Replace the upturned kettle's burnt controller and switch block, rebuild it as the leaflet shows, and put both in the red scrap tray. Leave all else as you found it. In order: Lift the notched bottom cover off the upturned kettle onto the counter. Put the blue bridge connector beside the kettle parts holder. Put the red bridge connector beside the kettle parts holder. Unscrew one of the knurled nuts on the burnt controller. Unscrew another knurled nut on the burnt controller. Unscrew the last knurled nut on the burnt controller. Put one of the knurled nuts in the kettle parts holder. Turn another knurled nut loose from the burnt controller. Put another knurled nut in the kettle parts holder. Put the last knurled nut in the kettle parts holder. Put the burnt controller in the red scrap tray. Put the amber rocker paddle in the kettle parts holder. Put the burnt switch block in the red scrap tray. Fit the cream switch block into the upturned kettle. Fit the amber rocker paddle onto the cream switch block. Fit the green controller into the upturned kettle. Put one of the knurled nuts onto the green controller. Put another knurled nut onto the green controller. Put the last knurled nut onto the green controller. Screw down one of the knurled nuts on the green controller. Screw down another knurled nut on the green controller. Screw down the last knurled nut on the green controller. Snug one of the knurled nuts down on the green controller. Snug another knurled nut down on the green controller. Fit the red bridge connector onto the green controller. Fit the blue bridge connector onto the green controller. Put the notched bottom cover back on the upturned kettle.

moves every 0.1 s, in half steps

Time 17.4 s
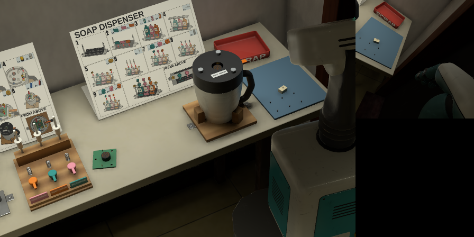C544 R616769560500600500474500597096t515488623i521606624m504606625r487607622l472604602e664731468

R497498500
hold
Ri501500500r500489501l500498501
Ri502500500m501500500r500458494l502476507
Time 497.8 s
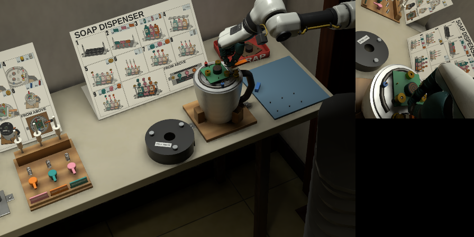C544 R512780595498600506401498512000t512544624i517552625m507545563r490543556l478541551e615746599

R435488495482506504500t502482500i499515501m500499506r500498505l501498505
R441494495486502500500t501484501r500500503
R448500493489500497500t500491501m500500502r500500502
R459506493491498497500m500500502r500500502l500500502
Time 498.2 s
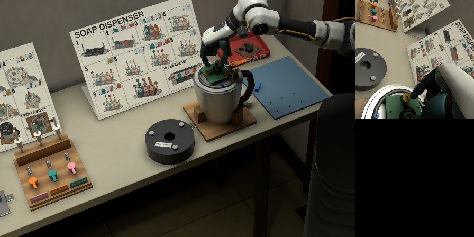C544 R499778594497600493401498516013t514527624i516567626m507544570r490540563l479539556e599761588

R470508496494498497500i499501500m500500502r500500502
R483508497t500501500m500500502r500500502l500500502
Rm500500502r500500502
Rm500500502l500500502
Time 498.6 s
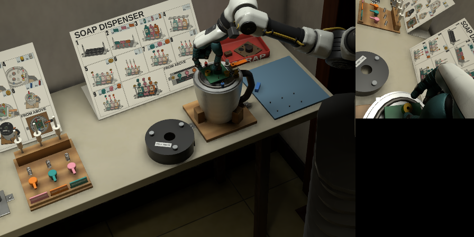C544 R495780594498599490401500515013t514527624i515568626m507544572r490540565l478539558e592764584

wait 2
Rl501500500
hold
R503496497
hold
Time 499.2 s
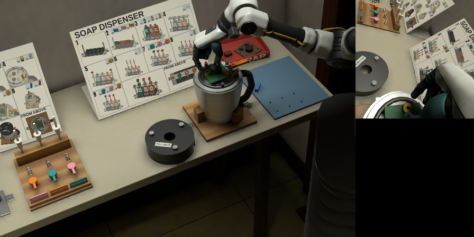C544 R495780594498599490401500515013t514527624i515568626m507543574r490540566l479539559e593764584

hold
hold
R499506499499498499500
R499514499t501501500
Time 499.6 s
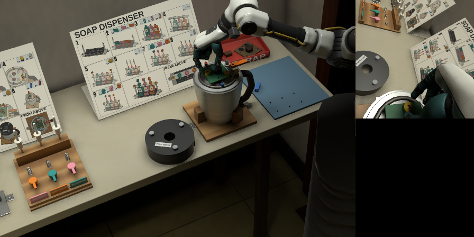C544 R495781594499599489401500514013t514527624i515568626m507543574r490540566l479539559e593764584

R499518499
R500516497
R500510497
R500506497t500504500i501495500
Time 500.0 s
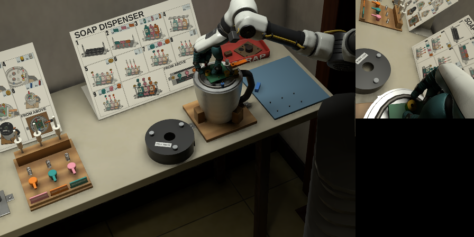C544 R495784594499599489401500514012t516529624i515568626m507543574r490540566l479539559e593765583

Rt499504500
Ri500495500
Rt500503500i500497500
Rt500503499i500496499
Rt500507498i501491497m500500498r500501498l500500498
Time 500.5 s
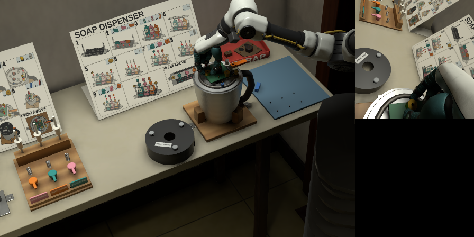C544 R495785594499599489401500514004t515533624i516561626m507543573r490540565l479539559e593765583

Rt501511497i502488496m500500497r500500497
R500496497500504500500m500500497l501500497
R500496497500514500500t501511496i502488496m500500497r500500497
R500496497500546500500t501512496i502487496m500500497r500500497l501501498
R501496496500580500500m500500497l500500498
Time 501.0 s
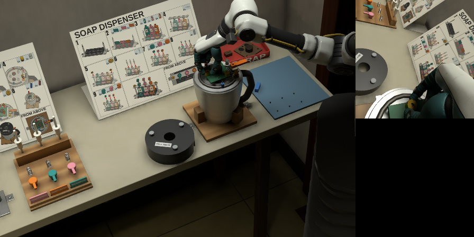C544 R495785594497599489404500527004t515533624i516560625m507544569r490540562l479539556e592768579

R501496496501600501500t501513496i502486495m500500497r500500497l500500498
R501496496503608500500t502513496m500500497l500500498
R501496496501610499500m500500497r500501497l500501498
R501496496500616497500m500500497l500501498
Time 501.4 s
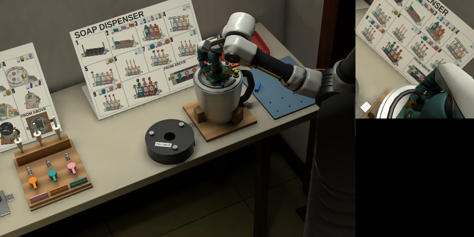C544 R495785594490599493446500584003t514533624i516560625m507544566r490540559l479540553e579777554

R501496496500624497500
R501496496501626499500m500501498r499501498l500501498
R500496494503612497500t502509497i501491497r500501499l500501499
R501494496503564497500t500502500i500498500m500500501r500500501l500500501
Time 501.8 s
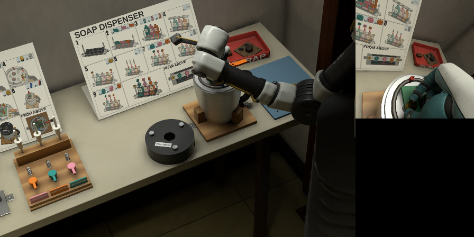C544 R495785594489599502526501597004t514533624i516560625m507545563r490542557l478541551e561772541

R503492497501506499500t500498500i500501500
R504492499500440500500t500496500i500503500
R503492500500396500500
R503492500500376500500
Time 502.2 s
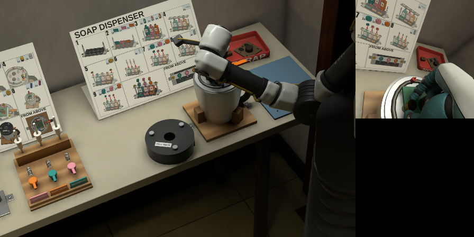C544 R495784594489599499498500600008t514530624i516563626m507544565r490541558l478541553e566775543

R500494500500376500500i500501500m500500501
R500496500500384500500i500501500m500498503r500500503l501498503
R499496499500390500500t501502501i500496500m499499510r500499508l501498507
R497498497499392501500t501503501i500495500
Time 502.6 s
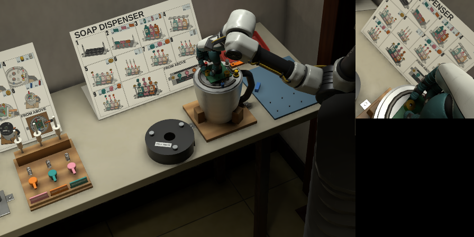C544 R495784594494600493426500567008t514530624i516564626m507542568r490541561l479539556e584775562

R497502497499392501500t501504501l500500504
R500502497499414501500t501502499i500497499m500501501
Rt501507497i501492497m500501498r500500498l500501499
R500498497497510500500t501511496i502488495m500500497r500500497l501500497
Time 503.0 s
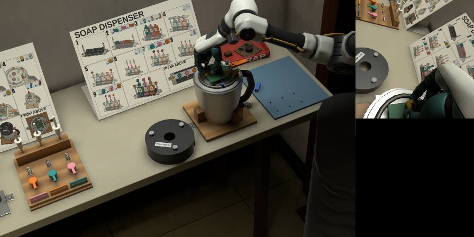C544 R495785594498600491401500516005t516532624i516561626m506543574r490540566l479539560e593766581

R501498496497560500500t500511496i502486495m500500497l501500497
R501498496499592501500t500511497m500500497r500500497l501500497
R501498496500606500500m500500497r500500497
R501496496501606499500m500500497l500500498
